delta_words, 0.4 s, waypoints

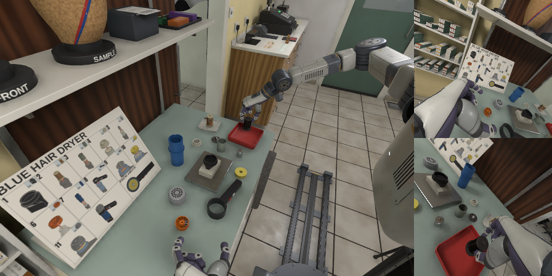R 210 573 826, -1 100 0, -99 0 10, 16, tips 15 26 124, 15 70 125, 7 45 63, -10 42 56, -22 41 51. L 4 455 200, 9 50 86, 99 0 -10, 52, tips 15 -1 124, 15 -92 125, 6 -43 75, -10 -40 66, -22 -39 59. Base. Camera 688, 2 64 77, 100 -3 0

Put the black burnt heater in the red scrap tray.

R right 3 down 6 away 3 tipaway 0 close 15t501515496i502485496m500500500r500500500l500500500 L right 0 open 1t500500500m499500499r500499499l500500500 B500500500
